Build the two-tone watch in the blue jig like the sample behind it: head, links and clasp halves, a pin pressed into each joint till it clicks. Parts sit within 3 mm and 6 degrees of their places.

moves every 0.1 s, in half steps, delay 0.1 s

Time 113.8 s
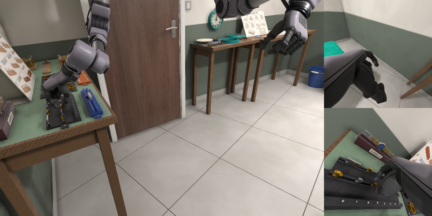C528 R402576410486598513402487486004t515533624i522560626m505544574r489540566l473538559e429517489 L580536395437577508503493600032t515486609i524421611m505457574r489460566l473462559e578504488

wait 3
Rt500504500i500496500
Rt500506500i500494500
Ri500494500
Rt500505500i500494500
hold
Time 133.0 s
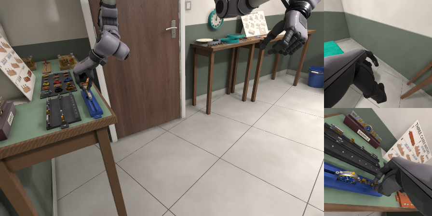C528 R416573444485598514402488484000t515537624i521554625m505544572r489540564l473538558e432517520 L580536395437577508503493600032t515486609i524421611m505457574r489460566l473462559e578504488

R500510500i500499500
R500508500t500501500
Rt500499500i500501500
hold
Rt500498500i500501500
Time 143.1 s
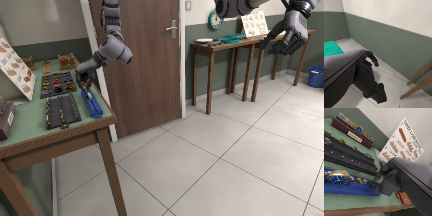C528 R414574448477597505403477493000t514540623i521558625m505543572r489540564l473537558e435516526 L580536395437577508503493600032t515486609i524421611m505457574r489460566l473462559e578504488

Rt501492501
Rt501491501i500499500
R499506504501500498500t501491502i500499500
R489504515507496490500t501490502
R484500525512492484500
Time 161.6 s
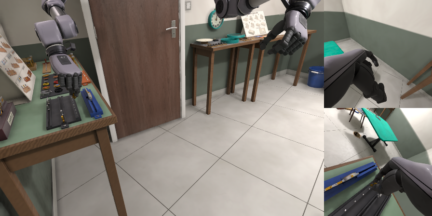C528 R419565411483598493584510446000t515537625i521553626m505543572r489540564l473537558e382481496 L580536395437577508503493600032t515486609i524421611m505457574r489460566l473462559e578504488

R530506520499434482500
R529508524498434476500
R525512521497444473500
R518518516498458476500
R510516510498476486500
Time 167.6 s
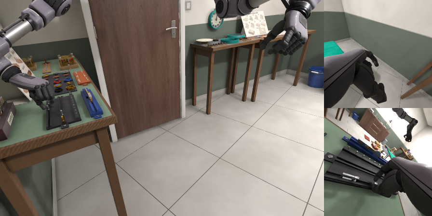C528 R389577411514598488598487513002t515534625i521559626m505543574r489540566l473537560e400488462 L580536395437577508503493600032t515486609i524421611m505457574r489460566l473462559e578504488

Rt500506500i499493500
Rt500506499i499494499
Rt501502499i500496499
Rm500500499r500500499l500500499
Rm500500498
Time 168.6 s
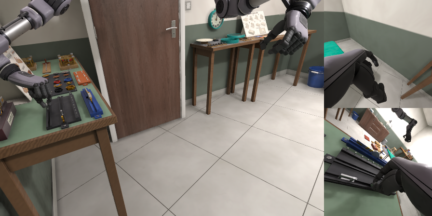C528 R389573410514598488598488513000t514538624i521554626m505543572r489540564l473537558e398488464 L580535395437577508503493600032t515486609i524421611m505457574r489460566l473462559e578504488

R537462487511512525500
R559476487512522531500
R570488489508530533500
R571492495505538531500
R564494497499544524500
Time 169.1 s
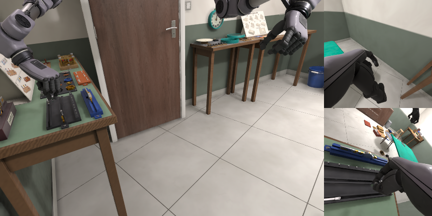C528 R400566408486599496599514494000t514538624i521554626m505543572r489540564l473537558e386481480 L580536395437577508503493600032t515486609i524421611m505457574r489460566l473462559e578504488

R558494498499550519500
R554496500495556514500
R547498500493562510500
R539500501492566507500
R532500501492574507500
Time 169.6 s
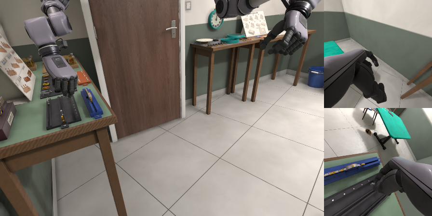C528 R414565409472596505580527447000t514538624i521554626m505543572r489540564l473537558e386486491 L580536395437577508503493600032t515486609i524421611m505457574r489460566l473462559e578504488

R526502499491580506500
R520502497488590503500
R517504497488598503500
R511504498488602503500
R508506499485606504500
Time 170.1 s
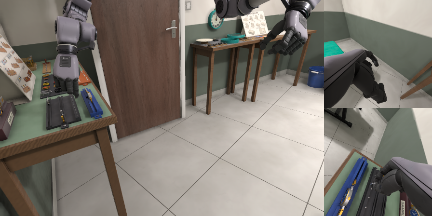C528 R420566409478596518514521403000t514538624i521554626m505543572r489540564l473537558e400502501 L580536395437577508503493600032t515486609i524421611m505457574r489460566l473462559e578504488

R508506503485604507500
R511506505483608510500
R519508511481608513500
R527508517483602517500
R533508522484596518500
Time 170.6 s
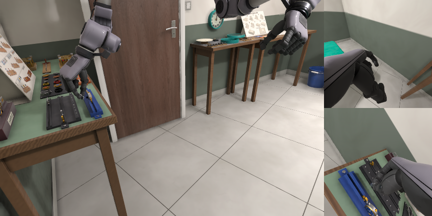C528 R424567411490598516426503433000t514538624i521554626m505543572r489540564l473537558e428518501 L580536395437577508503493600032t515486609i524421611m505457574r489460566l473462559e578504488

R535508523484586518500
R529512519488564516500
R516516512495538511500
R506512505499518504500
hold
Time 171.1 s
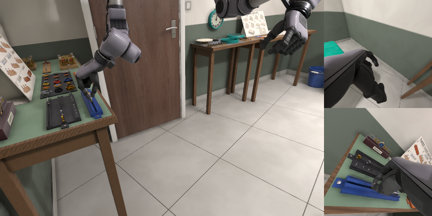C528 R431570415486598511402487486000t514538624i521554626m505543572r489540564l473537558e449522495 L580536395437577508503493600032t515486609i524421611m505457574r489460566l473462559e578504488

hold
hold
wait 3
R501508498502504504500
R501514498504506505500
R502516497502504504500
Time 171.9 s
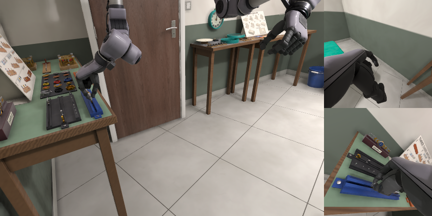C528 R431570415485598513402486488000t514538624i521554626m505543572r489540564l473537558e451522493 L580536395437577508503493600032t515486609i524421611m505457574r489460566l473462559e578504488

R500514500
R499508502
R500502500
hold
hold
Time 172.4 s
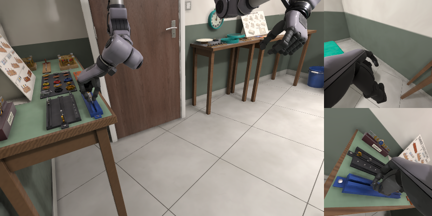C528 R431573415483598514402485489000t514538624i521554626m505543572r489540564l473537558e452522492 L580536395437577508503493600032t515486609i524421611m505457574r489460566l473462559e578504488

hold
hold
hold
R500506500
R500510500t501502500i500498499
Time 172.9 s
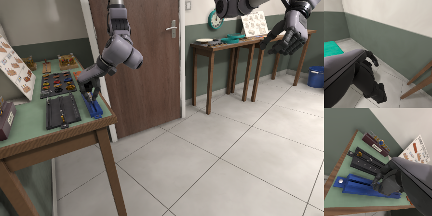C528 R431573415483598514402485489000t514538624i521554626m505543572r489540564l473537558e452522492 L580536395437577508503493600032t515486609i524421611m505457574r489460566l473462559e578504488

R500508500t500501500i500499500
Rt500499500i500501500
hold
Rt501498500i500501500
Rt501497500i500501500
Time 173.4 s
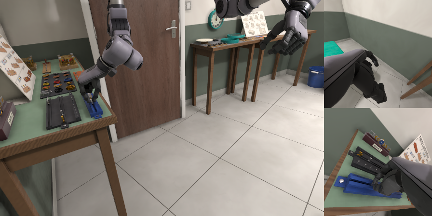C528 R431574415483598514402485489000t514538624i521555626m505543572r489540564l473537558e452522491 L580536395437577508503493600032t515486609i524421611m505457574r489460566l473462559e578504488

Rt501495500i500503500
Rt501491501i500506500m500500501r500500501
Rt501491501i500505500l500500501
Rt501491501m500500502r500500502
R500500500t501498500i500500499l500500501
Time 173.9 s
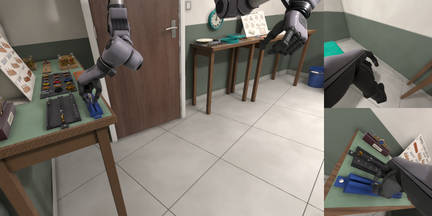C528 R431575415483598514402485489007t515530624i522561626m505543573r489540565l473537558e452522492 L580536395437577508503493600032t515486609i524421611m505457574r489460566l473462559e578504488

R497482498t500503500l500500501
R494466491
R478470469
R461486444500498497500
R450494426
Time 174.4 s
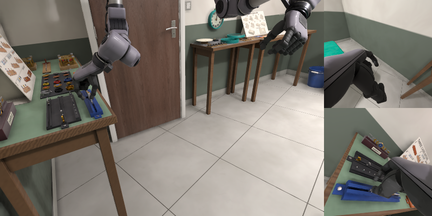C528 R428570410484598514402485489005t515532625i522560625m505543574r489540566l473537560e450521489 L580536395437577508503493600032t515486609i524421611m505457574r489460566l473462559e578504488

R446498421498498499500
R450500423498498499500
R454502431497498498500
R469512455
R484526478498498499500
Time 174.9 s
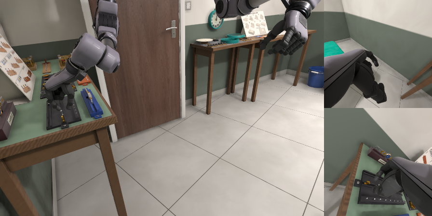C528 R415570390485598512402487488005t515532625i522560625m505543574r489540566l473537560e444515471 L580535395437577508503493600032t515486609i524421611m505457574r489460566l473462559e578504488

R496534492
R500530497
R500518500
hold
hold
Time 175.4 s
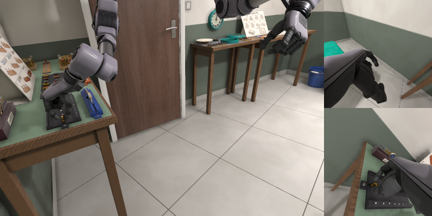C528 R414576389486598512402487487005t515532625i522560625m505543574r489540566l473537560e445514466 L580536395437577508503493600032t515486609i524421611m505457574r489460566l473462559e578504488

hold
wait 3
R501500498
Rt500502500i500499500
R501500498t500505500i500496500
Rt500505500
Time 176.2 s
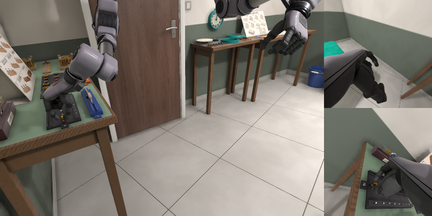C528 R414576389486598512402487487004t515533625i522560625m505543574r489540566l473537560e445514466 L580536395437577508503493600032t515486609i524421611m505457574r489460566l473462559e578504488

Rt500505500i500496500
Rt500505500i500496500
Rt500505500i500496500
Rt500501500i500499500
Rt501502499i500499499m500500499r500500499l500500499
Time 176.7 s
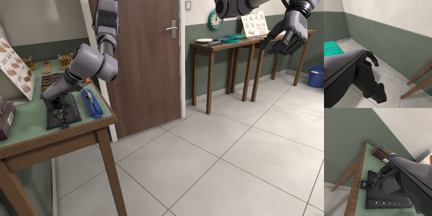C528 R414576388486598512402487487000t515539625i521555626m505543574r489540566l473537560e445514466 L580536395437577508503493600032t515486609i524421611m505457574r489460566l473462559e578504488

hold
Rm500500498
Rr500500499l500500499
Rt500501499
hold
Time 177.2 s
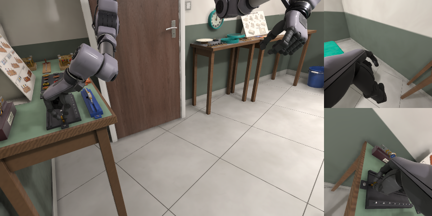C528 R414576389486598512402487487000t515539625i521556625m505543572r489540565l473537558e445514466 L580536395437577508503493600032t515486609i524421611m505457574r489460566l473462559e578504488

R500496500
R500480500
R500462500500498500500
R498460499502486497500
R497470498505468494500
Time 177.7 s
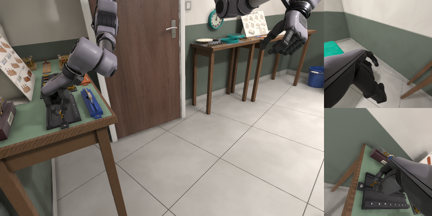C528 R414571388486598511402488485000t515539624i521556625m505543572r489540564l473537558e444514468 L580536395437577508503493600032t515486609i524421611m505457574r489460566l473462559e578504488

R497480498505442489500
R501488498509420484500
R506492502511408485500
R512492507510402490500
R521494515508398493500
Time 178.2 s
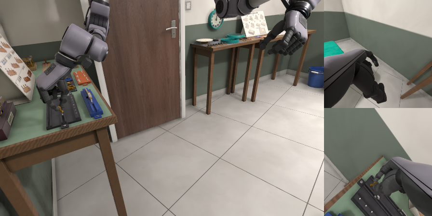C528 R415567388489599511431501427000t515539624i521556625m505543572r489540564l473537558e430516481 L580536395437577508503493600032t515486609i524421611m505457574r489460566l473462559e578504488

R526494522506398495500
R531494525505396496500
R533494526504398498500
R531496525503404500500
R530498527503406500500
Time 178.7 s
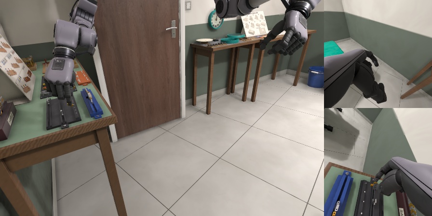C528 R422565394482598504519507402000t515539624i521556625m505543572r489540564l473537558e409508495 L580536395437577508503493600032t515486609i524421611m505457574r489460566l473462559e578504488

R527500525501412498500
R522502524501418496500
R521504523502424494500
R519506521502426494500
R516506522503428490500
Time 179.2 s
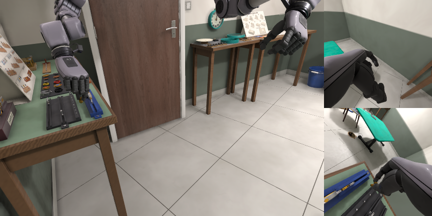C528 R429566401486599491582507444000t515539624i521556625m505543572r489540564l473537558e396497494 L580536395437577508503493600032t515486609i524421611m505457574r489460566l473462559e578504488

R512508524502430487500
R509508529500432480500
R506510532498434476500
R504514525498450479500
R503518517499466484500
